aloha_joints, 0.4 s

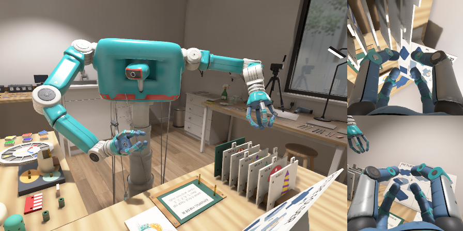R joints 49 28 -96 76 -106 -66 -76, 472 -13 206, 51 73 46, 85 -33 -42, 29, tips 0 -22 123, 21 0 123, 0 21 123, -21 0 123. L joints 29 82 -33 113 62 -55 -72, 505 428 261, 60 -6 -80, 34 92 19, 30, tips 0 22 123, 21 0 123, 0 -21 123, -21 0 123. Torso joints 558. Base. Camera 1086 -29 477, -94 20 -29, 19 98 5
[0.508, 1.437, -0.572, 1.965, 1.088, -0.966, -1.250, 0.24, 0.000, 0.022, 0.123, 0.021, 0.000, 0.123, 0.000, -0.021, 0.123, -0.021, 0.000, 0.123, 0.863, 0.488, -1.678, 1.323, -1.850, -1.159, -1.335, 0.23, 0.000, -0.022, 0.123, 0.021, 0.000, 0.123, 0.000, 0.021, 0.123, -0.021, 0.000, 0.123, 0.558, 0.000, 0.000, 0.000]

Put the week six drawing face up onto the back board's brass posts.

[0.717, 1.303, -0.700, 1.510, 1.467, -1.317, -1.641, 0.24, 0.000, 0.022, 0.123, 0.022, 0.000, 0.123, 0.000, -0.022, 0.123, -0.022, 0.000, 0.123, 0.821, 0.257, -1.668, 0.890, -2.061, -1.392, -1.555, 0.23, 0.000, -0.021, 0.123, 0.022, 0.000, 0.123, 0.000, 0.022, 0.123, -0.022, 0.000, 0.123, 0.558, 0.000, 0.000, 0.000]
